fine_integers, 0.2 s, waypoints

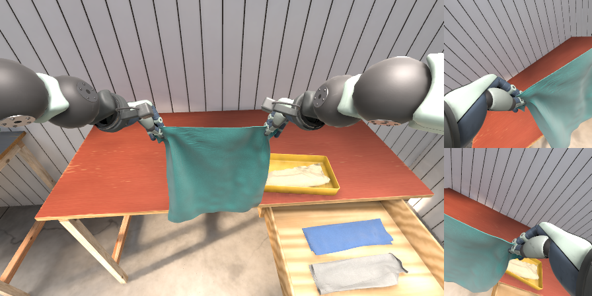R 515 -131 1245, 18 35 -92, 97 -21 11, 0, tips 14 38 105, 19 44 106, 4 34 103, -10 39 102. L 515 110 1245, 10 -37 -92, -99 2 -11, 0, tips 12 -40 104, 19 -42 106, 3 -40 106, -11 -38 102. Base. Head -3 42. Camera 135 -5 1541, 74 -4 -67, -5 -100 0
51499,-13115,124502,-22656,-18619,-5531,0,1446,3759,10499,1854,4359,10597,383,3446,10315,-1039,3860,10246,51546,10988,124506,20153,-20942,5031,0,1179,-3985,10390,1868,-4224,10556,318,-4027,10589,-1071,-3827,10238,0,0,0,-536,7331

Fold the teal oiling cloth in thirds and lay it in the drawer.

51539,-13088,124483,-22663,-18604,-5521,45,1915,7834,7730,1404,1559,8955,553,2584,9720,-1038,3926,10244,51593,11023,124496,20166,-20900,5023,0,1896,-7660,7769,1477,-1727,9123,448,-2654,9747,-1071,-3821,10239,-3049,-10,-18,-554,7327
